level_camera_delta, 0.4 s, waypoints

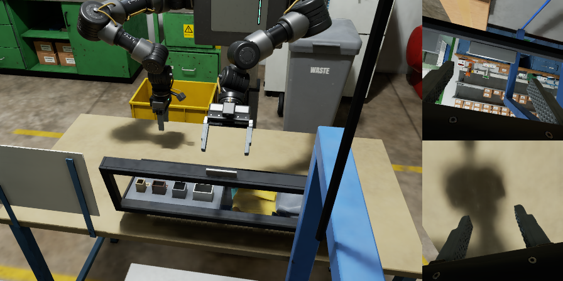R -190 785 1176, -1 100 -5, -15 -6 -99, 59. L 35 566 729, -13 48 -87, 99 0 -15, 101. Base. Camera 884, 0 60 80, 100 0 0

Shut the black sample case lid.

L490539453498500500498 B500500500
